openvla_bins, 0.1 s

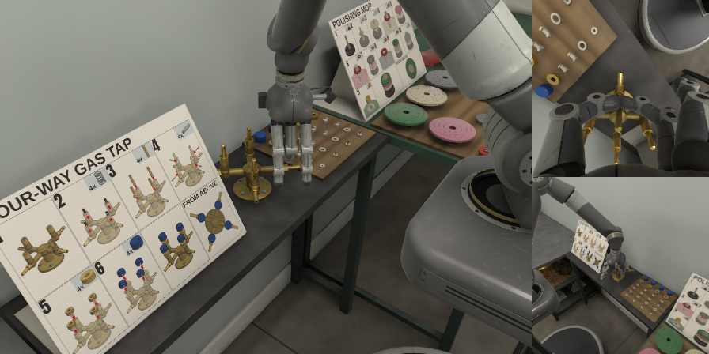R 46 -56 1098, -2 79 61, 11 61 -79, 0, tips 0 -12 158, 30 96 176, 0 7 160, -30 95 176. Base. Camera 727, 0 -79 -61

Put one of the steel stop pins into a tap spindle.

128 128 129 128 126 131 0 128 128 128 128 128 128 128 128 128 128 128 128 128 128 128
